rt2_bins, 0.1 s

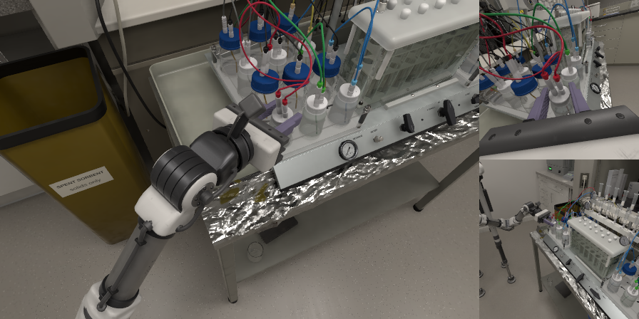R 587 496 909, 89 39 -25, 40 -91 1, 38. Camera 378 208 1283, 22 52 -83, 91 -41 -1

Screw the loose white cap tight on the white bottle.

0 129 129 128 128 127 102 191
